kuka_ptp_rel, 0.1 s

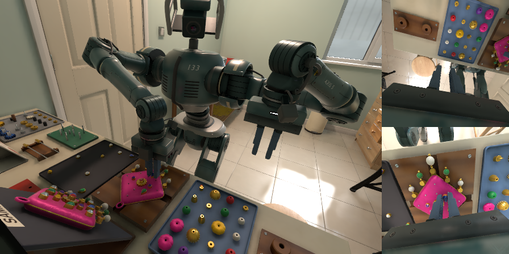R joints 107 -9 -112 78 -68 71 70, 414 114 62, 0 0 -100, -16 99 0, 13. L joints 96 83 -69 117 104 -113 41, 333 385 210, -1 -1 -100, 7 -100 1, 20. Torso joints 327. Base. Camera 740 411 451, -78 -43 -46, -51 86 7

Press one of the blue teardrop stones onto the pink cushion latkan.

R: PTP_REL {A1 -0.09, A2 -0.52, A3 -0.12, A4 -0.42, A5 0.11, A6 -0.05, A7 1.54}
R: GRIP(0.0)
